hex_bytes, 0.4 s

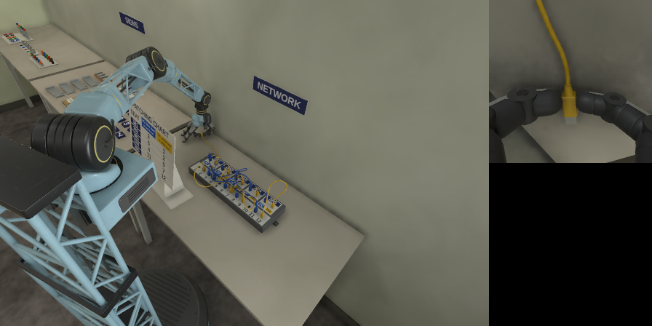R -204 1044 1336, -4 100 5, -95 -3 -31, 12, tips 0 -20 157, 30 113 166, 0 15 160, -30 112 168. Base. Camera 1050, 4 69 73, 100 -6 0

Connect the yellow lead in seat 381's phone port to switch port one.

7F480C7F877151A783F1B8008008008008597BF8008008008008327D2800800800
